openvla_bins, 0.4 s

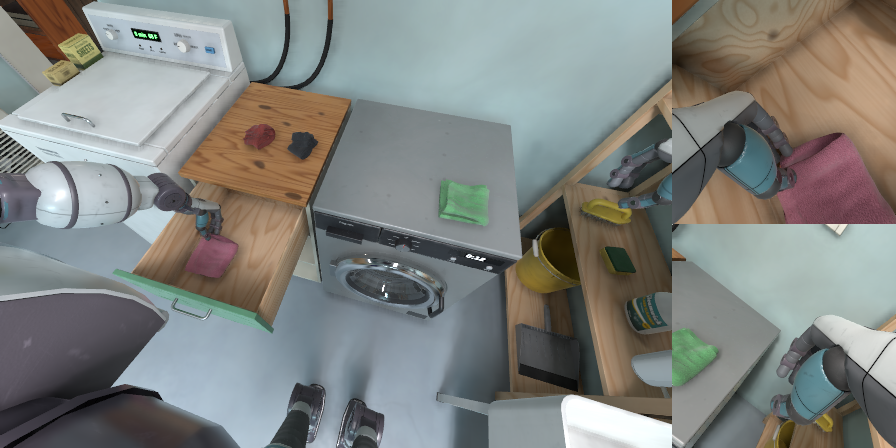R 584 -67 526, 2 38 93, 12 -92 37, 27, tips 21 34 153, 30 82 154, 6 82 154. L -449 31 942, -12 80 59, -27 55 -79, 18, tips 22 -38 153, 30 -77 155, 6 -76 154. Base. Head 17 58. Camera 1494, 0 -52 -85

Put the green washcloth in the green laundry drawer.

128 128 128 128 128 128 57 128 128 128 128 128 128 128 128 128 129 123 122 131 129 127 59 128 131 128 128 124 127 128 123 128 128 128 128 128 128
